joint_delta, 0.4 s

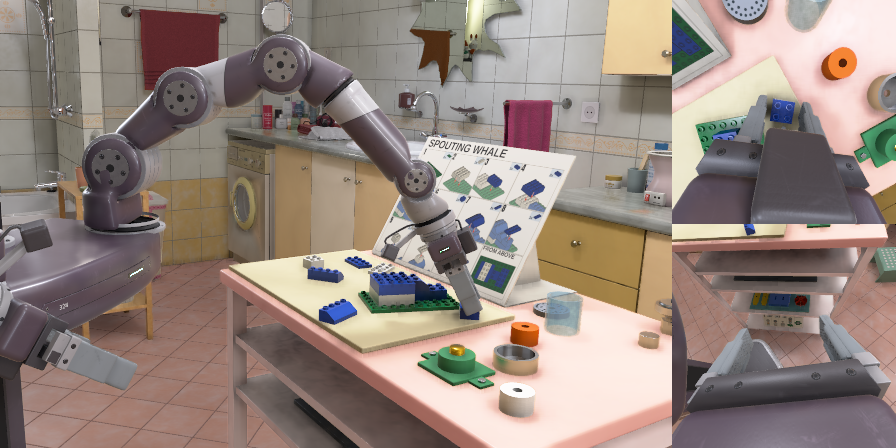R joints 56 22 16 143 66 54 -5, 275 -212 93, 42 70 -58, 87 -49 4, 94. L joints 11 46 13 78 4 16 -7, 631 297 39, 45 7 -89, 13 -99 -1, 47. Torso joints 671. Base. Camera 692 -799 391, -25 94 -21, 96 26 2

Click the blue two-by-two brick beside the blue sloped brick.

L499504502499500496501500
